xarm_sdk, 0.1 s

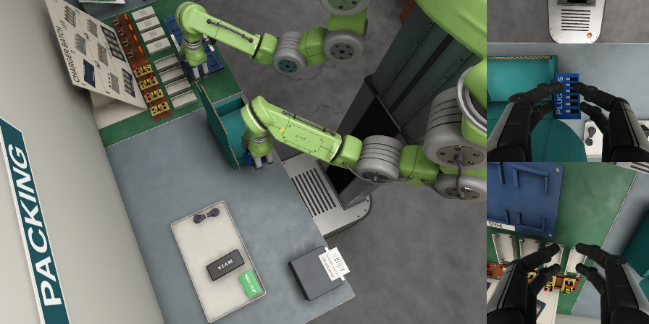R 420 -449 905, 14 0 -99, -25 97 -3, 23, tips 18 -20 147, 18 20 146, -18 20 146, -18 -20 147. L 349 -62 930, 0 1 -100, 0 100 1, 16, tips 18 17 144, 18 -15 143, -18 -29 146, -18 27 146. Base. Camera 530 280 1886, -13 -33 -93, -92 40 -2
right.set_servo_cartesian([420.4, -449.0, 905.5, -178.0, 7.8, -165.1])
right.set_gripper_position(158)
right.move_thumb(18.4, -19.8, 146.5)
right.move_index(18.4, 19.7, 146.2)
right.move_middle(-18.4, 20.0, 146.5)
right.move_ring(-18.4, -19.9, 146.7)
left.set_servo_cartesian([348.8, -61.6, 929.8, 179.3, 0.1, -179.7])
left.set_gripper_position(109)
left.move_thumb(18.2, 17.1, 143.8)
left.move_index(18.4, -15.1, 143.2)
left.move_middle(-18.4, -28.7, 146.2)
left.move_ring(-18.4, 26.8, 146.2)
base.move(0.0, 0.0, 0.0)

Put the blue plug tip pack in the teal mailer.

right.set_servo_cartesian([420.3, -449.5, 905.2, -178.0, 7.8, -165.1])
right.move_thumb(18.4, -20.0, 146.6)
right.move_index(18.4, 20.1, 146.3)
right.move_middle(-18.4, 20.0, 146.2)
right.move_ring(-18.4, -19.8, 146.6)
left.set_servo_cartesian([353.7, -114.1, 924.8, 179.8, 0.0, -179.7])
left.set_gripper_position(105)
left.move_thumb(18.1, 16.6, 143.4)
left.move_index(18.4, -14.3, 142.5)
left.move_middle(-18.4, -13.2, 141.9)
left.move_ring(-18.4, 12.4, 141.9)
